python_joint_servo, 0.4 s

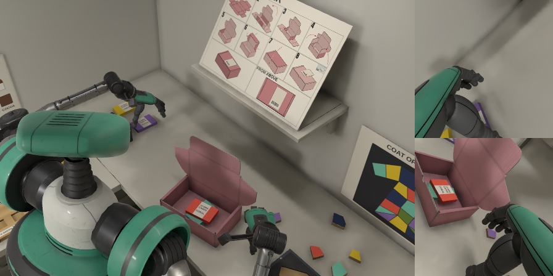R joints -28 44 45 143 82 -72 -21, 349 -290 931, 14 10 -98, 78 60 18, 78, tips 15 0 124, 21 93 125, 4 93 125, -13 94 121, -27 92 108. L joints 61 60 -49 93 71 -61 3, 592 293 897, 0 -1 -100, -92 39 0, 96, tips 15 12 123, 21 -105 124, 4 -106 125, -12 -106 122, -28 -105 102. Torso joints 223. Base. Camera -324 -610 1972, 60 42 -68, 58 -82 0
right.servo_j([-0.489, 0.772, 0.791, 2.488, 1.436, -1.256, -0.361])
right.gripper.move(0.078)
right.move_thumb(0.015, 0.000, 0.124)
right.move_index(0.021, 0.093, 0.125)
right.move_middle(0.004, 0.093, 0.125)
right.move_ring(-0.013, 0.094, 0.121)
right.move_little(-0.027, 0.092, 0.108)
left.servo_j([1.064, 1.047, -0.850, 1.629, 1.239, -1.068, 0.053])
left.gripper.move(0.096)
left.move_thumb(0.015, 0.012, 0.123)
left.move_index(0.021, -0.105, 0.124)
left.move_middle(0.004, -0.106, 0.125)
left.move_ring(-0.012, -0.106, 0.122)
left.move_little(-0.028, -0.105, 0.102)
torso.move(0.223)
base.move(0.000, 0.000, 0.000)

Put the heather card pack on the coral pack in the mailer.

right.servo_j([-0.490, 0.771, 0.791, 2.487, 1.437, -1.257, -0.362])
right.gripper.move(0.079)
right.move_middle(0.004, 0.094, 0.125)
right.move_little(-0.028, 0.096, 0.107)
left.servo_j([1.065, 0.957, -0.848, 1.341, 1.220, -0.987, -0.057])
